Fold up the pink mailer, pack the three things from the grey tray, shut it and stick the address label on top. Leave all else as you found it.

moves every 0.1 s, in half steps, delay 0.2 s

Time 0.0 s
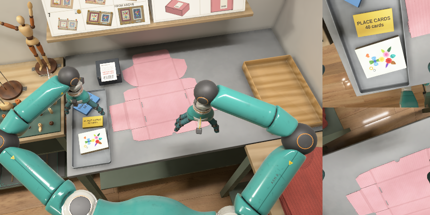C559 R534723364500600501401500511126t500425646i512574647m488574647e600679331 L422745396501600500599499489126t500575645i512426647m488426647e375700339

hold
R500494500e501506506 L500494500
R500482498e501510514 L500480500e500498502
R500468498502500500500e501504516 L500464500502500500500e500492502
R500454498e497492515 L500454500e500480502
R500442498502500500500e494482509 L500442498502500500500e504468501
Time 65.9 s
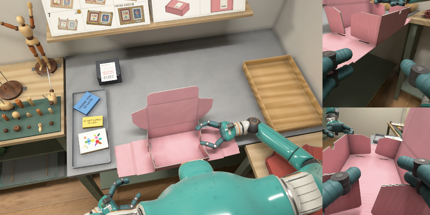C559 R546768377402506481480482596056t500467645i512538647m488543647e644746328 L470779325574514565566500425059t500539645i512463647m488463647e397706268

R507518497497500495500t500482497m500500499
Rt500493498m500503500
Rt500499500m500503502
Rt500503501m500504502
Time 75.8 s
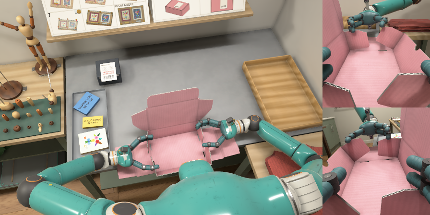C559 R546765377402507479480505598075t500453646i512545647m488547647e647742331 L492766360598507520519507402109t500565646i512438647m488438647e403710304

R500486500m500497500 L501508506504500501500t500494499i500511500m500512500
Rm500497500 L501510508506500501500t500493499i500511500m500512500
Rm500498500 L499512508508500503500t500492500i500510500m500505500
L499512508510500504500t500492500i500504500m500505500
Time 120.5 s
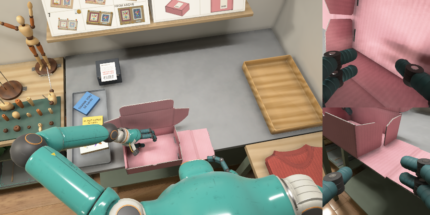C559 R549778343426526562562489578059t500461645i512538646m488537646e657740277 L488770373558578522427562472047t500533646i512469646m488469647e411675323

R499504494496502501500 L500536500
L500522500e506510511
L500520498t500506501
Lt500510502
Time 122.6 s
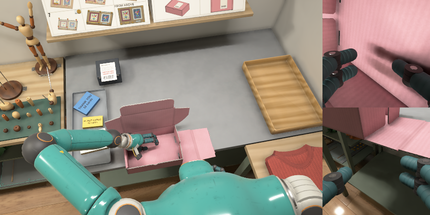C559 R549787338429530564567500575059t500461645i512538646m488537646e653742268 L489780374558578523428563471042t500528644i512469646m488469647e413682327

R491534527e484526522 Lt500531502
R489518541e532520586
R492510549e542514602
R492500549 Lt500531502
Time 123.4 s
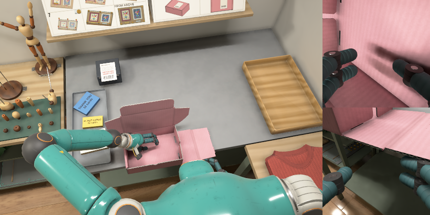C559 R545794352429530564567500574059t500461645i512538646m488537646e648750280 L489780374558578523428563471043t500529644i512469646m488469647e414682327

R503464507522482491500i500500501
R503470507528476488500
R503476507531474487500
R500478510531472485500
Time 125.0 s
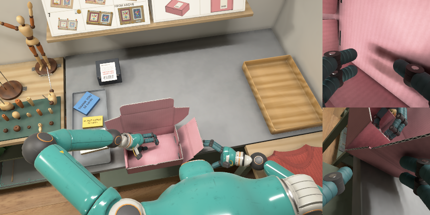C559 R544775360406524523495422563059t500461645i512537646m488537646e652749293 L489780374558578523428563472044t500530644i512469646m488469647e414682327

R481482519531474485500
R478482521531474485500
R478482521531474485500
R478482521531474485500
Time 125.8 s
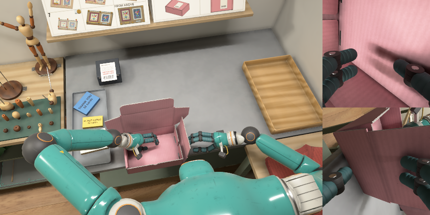C559 R536767367408539498461409511059t500461645i512538646m488537646e649745320 L489780374558578523428563472044t500530644i512469646m488469647e414682327

R445490515527478482500
R446496509524484478500
R453506504519494471500i500502500
R460512499514502466500
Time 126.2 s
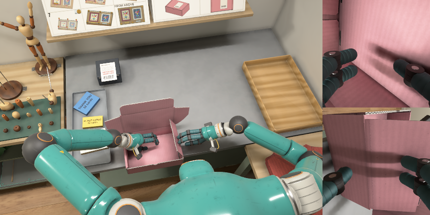C559 R525765369414551492451414484059t500461645i512538647m488537646e641743336 L489780374558578523428563472044t500530644i512469646m488469647e414682327

R472514497514506462500
R482514499514508464500
R490512500511506469500
R494510501508504479500i500500501
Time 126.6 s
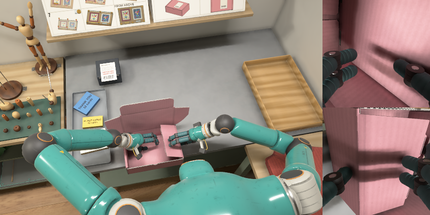C559 R519767369430571501431432475060t500461645i512539647m488537646e631740348 L489780374558578523428563472044t500530644i512469646m488469647e414682327

Ri500499500
R498504502i500498500
hold
Ri500497500
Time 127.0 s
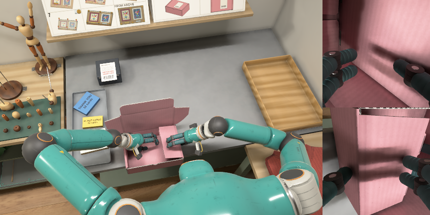C559 R518768369439579507423442473060t500461645i512540647m488537646e625739353 L489780374558578523428563472044t500530644i512469646m488469647e414682327

R496508497501502494500t500505500i500495500m500495500
R493518491505504483500t500500501 Lt500529502
R490524486509504473500t500499500m500495500
R491524490511506469500i500495500m500495500
R494522497513508470500i500501500m500495500
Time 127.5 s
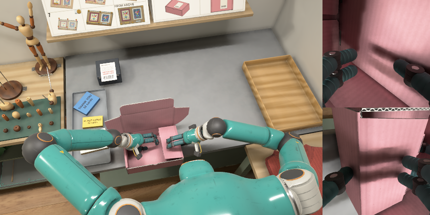C559 R518770368443582509419447474057t500463646i512539647m488534647e623740354 L489780374558578523428563472044t500530644i512469646m488469647e414682327

R496522501513508470500m500495500
R497522504511508469500i500502500m500495500
R499520504511508471500t500504500i500496500m500497500
R499516504510508473500t500506499i500494499m500496499
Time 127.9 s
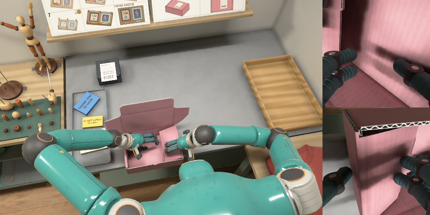C559 R517775367463591520409468474055t500461645i512538647m488529647e611739359 L489780374558578523428563472044t500530644i512469646m488469647e414682327

R501514506508508475500
R501510506508508479500t500505499i500495499m500495499
R503508505507506483500t500504500i500496500m500495500
R505506505504506487500i500496500
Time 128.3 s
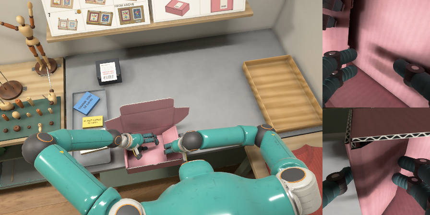C559 R517778367483594529403489478047t500466645i512534646m488527646e600738362 L489780374558578524428563472044t500530644i512469646m488469647e414682327

R505504505503504492500t500503500i500496500m500495499
R505504505501502496500t500503500i500496500m500494499
R509504506t500503500i500496500
R511502506i500496500m500494499
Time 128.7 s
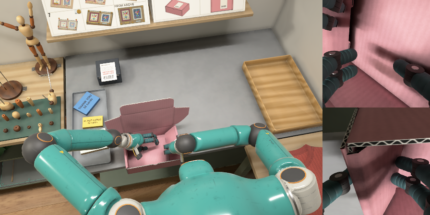C559 R518779368493594534402499482041t500470645i512531646m488525646e595738363 L489780374558578524428563472044t500530644i512469646m488469647e414682327

R508502503500500500500t500502500i500496500m500493499
Rt500502500i500496500
Rt500502500i500496500m500493499
Rt500502500i500496499m500493499
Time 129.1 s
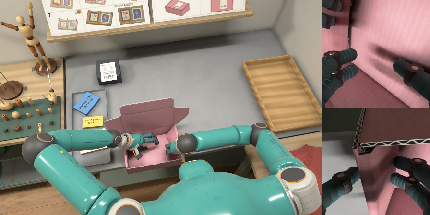C559 R520779368494594534402500483036t500473644i512528646m488524646e596738363 L489780374558578523428563472044t500530644i512469646m488469647e414682327

Rt500503500i500495499m500492499
Rt500504499i500495499m500491498
Rt500504499i500494499m500490498
Rt500505499i500494499m500490498
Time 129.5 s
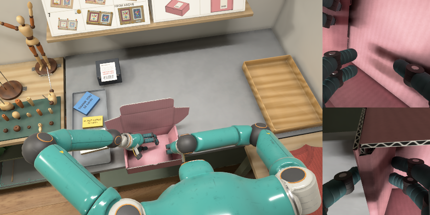C559 R520779368494594534402500483031t500476644i512526646m488522647e596738363 L489780374558578523428563472044t500530644i512469646m488469647e414682327

Rt500505499i500494499m500489497
Rt500505499i500493499m500489497
Rt500505499i500493499m500488497
Rt500506498i500492498m500487496
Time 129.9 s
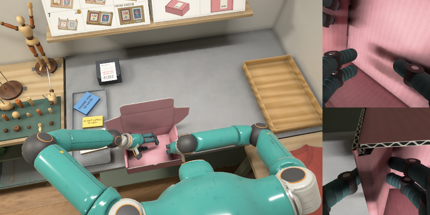C559 R520779368494594534402500482022t500481643i512522646m488519647e596738363 L489780374558578523428563472044t500530644i512469646m488469647e414682327

Rt500507498i500492498m500487496
Rt500509497i500491497m500486495 L495518495
Rm500486495 L495514495
Rt500510497i500490497m500485495 L495512495
Rt500511496m500484494 Lt500527501
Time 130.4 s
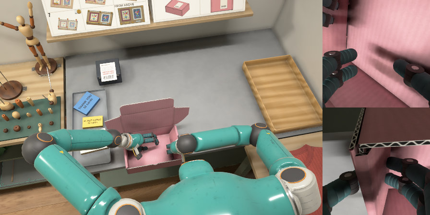C559 R520779368494594534402500482018t500482643i512519646m488517647e596738363 L489780374558578523428563472044t500530644i512469646m488469647e413682327

Ri500489497m500483494
Rt500512495i500488496 L493516495t500525500
R502502502499500504500
R504500503498500512500t500514494i500487496m500482493 Lt500524500
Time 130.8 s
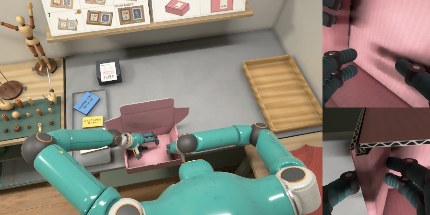C559 R520779368494594534402500482018t500483644i512519646m488517647e596738363 L489779374559577524428563472047t500533645i512469646m488469647e413682327

R504500503497500518500 Lt500523501
R504498503497500518500t500516493i500485495m500479492 Lt500522501
R504498503497500520500
R502498502497500520500t500517493i500484494m500477491 Lt500521501
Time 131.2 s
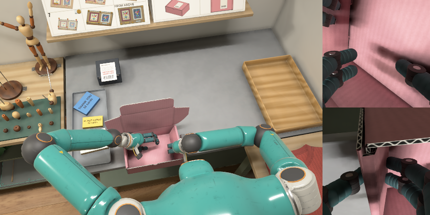C559 R520779368485593533402491482017t500484643i512518646m488517647e600739362 L490779374559577524428563472047t500533645i512469646m488469647e413682327

R502496502498500514500t500517493i500484494m500476490
R500496502499500508500t500518493i500485494 Lt500520501
Rt500519491i500486494m500477489
Rt500519491i500488495m500478490 Lt500520501
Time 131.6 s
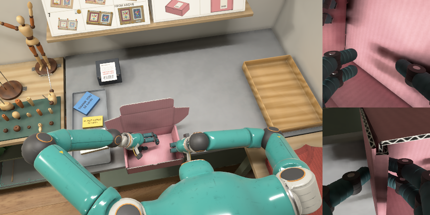C559 R521779369476592531404480482009t500486643i512513645m488512647e608740359 L489779374559577524428563472047t500533645i512469646m488469647e413682327

Rt500519491i500488495 Lt500519501
Rt500520490i500487495m500479490
Rt500521489i500486494m500478489 Lt500520501i500498500m500498500
Rt500522488i500485493m500477488 L497504495t500525500i500494500m500494500
L500488498498498500500t500526500i500494500
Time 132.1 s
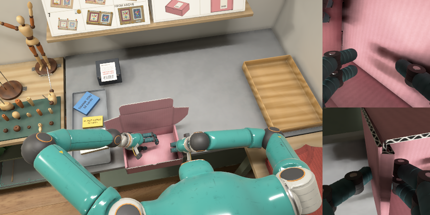C559 R521779369475592530404479482003t500488643i512508644m488509647e609740359 L489779374559578524428563472047t500533645i512469646m488469647e413682327

L504468503501498494500t500524500
L509446506504502487500
R500502498499502496500 L521436506506506477500t500499500e462532449
R498504498502502488500t500519490i500487493m500479489 L536436506510508465500t500485501e464562447
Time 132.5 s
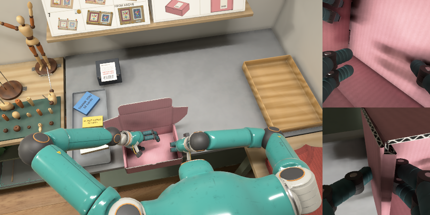C559 R521778369474592531404479482003t500489643i512509644m488509647e608740359 L490774375561576524430565472075t500555645i512463646m488463647e412680326

R498506500503500484500t500514494i500491496m500483492 L549444508513510460500t500483501
R498506500503500482500 L557450509512510462500t500488500
R498504500503500480500i500490496 L569456513510510467500
R498506498501500480500 L583468516506508477500
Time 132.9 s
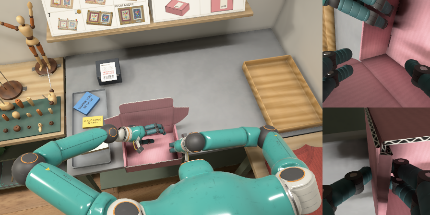C559 R520779369483593532402488483004t500488643i512509644m488509647e604739361 L499760377578557525446582482063t500543646i512463646m488463647e405692315

R500506498500500486500 L584480518505504485500e535528546
R500504500501500494500t500517491i500489495 L574492516504502490500t500499500
Rt500520490i500487494m500482491 L555508511501502494500
Rt500522488i500485493m500479490 L532522505
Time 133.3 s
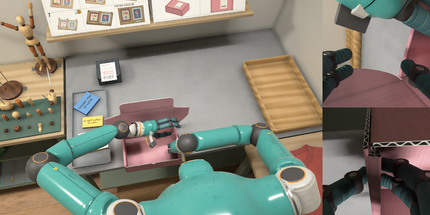C559 R520779369493594534402499482004t500488644i512509644m488508647e597738362 L516753380587542524459591489059t500539645i512463646m488463647e410702320

Rt500523487i500484492m500478489 L514528502
L502528500
Rm500479489 L498526500
L496526499
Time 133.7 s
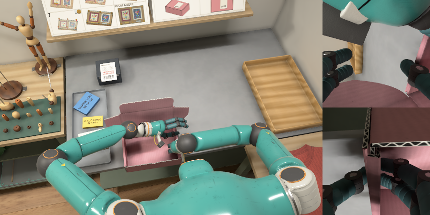C559 R520779369494594534402500483003t500488643i512509644m488508646e596738363 L522758382588541523461591489058t500538645i512463646m488463647e415708325

Rt500518491i500488495m500483492 L498530500t500507501
L500532500t500512502
Rt500521489i500486493m500481490 L500532500t500517503
Rt500524487i500484492m500479489 L498530500t500523503
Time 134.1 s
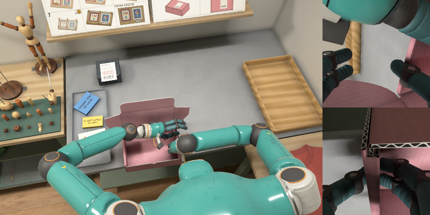C559 R520779369494594534402500483003t500488643i512509644m488508647e596737363 L521761382588541523461591489045t500525643i512463646m488463647e415711324

L498526500t500529504
Lt500534504
R498502500t500523487 Lt500539503
Lt500542503
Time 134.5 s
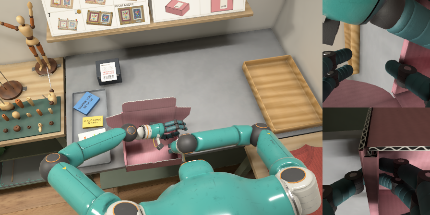C559 R521779369494594534401500483003t500488643i512509644m488508647e597738362 L521762381588541523461591489040t500520641i512463646m488463647e415712323

Lt500545502
Lt500548500
Lt500550499
Lt500551498
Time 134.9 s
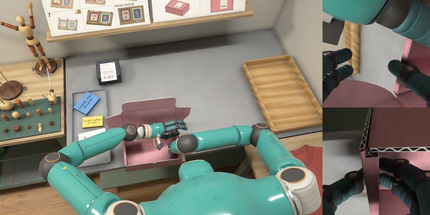C559 R521779369494594534401500483003t500488643i512509644m488508647e597738362 L521761382588541523460591490044t500524642i512463646m488463647e415712324

hold
hold
hold
hold
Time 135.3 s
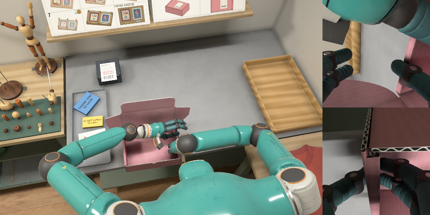C559 R520779369494594534401500483003t500488643i512509644m488508647e597738362 L521761382588541523460591490047t500527643i512463646m488463647e415711324

hold
hold
hold
hold
hold
hold
hold
hold
hold
hold
hold
Rt500522488i500483491 Lt500548497
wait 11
L500522500t500551495i500496500m500495500
L498502500t500557492i500490500m500489500
L491480492500500500500t500554492e488474496
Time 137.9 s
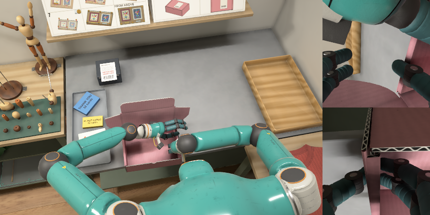C559 R520779369494594534401500483003t500488643i512509644m488508647e596738363 L521760382588541523460591490048t500528643i512463646m488463647e415711324

R502502500 L476464484497498504500m500494500
R503502505 L447460467497496508500
R508500511t500521489i500482490m500478488 L431460454496494510500t500504499
R515500521500498500500 L420466444496494513500t500475507
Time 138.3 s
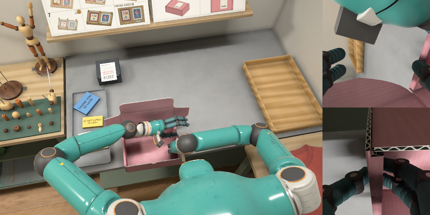C559 R520779369494594534402500482003t500489643i512509644m488509647e596738363 L520754380587542524459591489095t500566643i512454646m488453647e413703324

R519500530t500519491i500484492m500480490 L415476439493492515500t500470507
R524502536500498500500t500521489i500482490m500478488 L412480445495494517500t500479504e463426417
R527504543500496500500 L412482455495496519500t500490501e475428421
R529504545t500519490i500484491m500480489 L414486480495498528500
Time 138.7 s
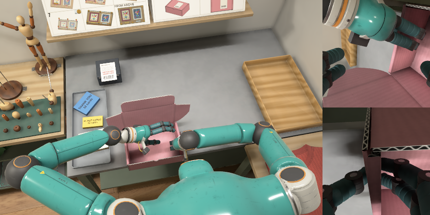C559 R523779373493594534402500481003t500488643i512509644m488509647e600736364 L503746369582551527452586484089t500559644i512453646m488453647e402686309

R529502547500498500500t500515494i500487494m500483492 L418490505496500538500t500498500
R531506546498496500500t500518491i500485492m500481490 L420498529496504546500
R531504548t500514494i500488494m500484492 L420498543498506550500
R529504547500498500500t500517492i500486493m500482491 L421498550497506554500
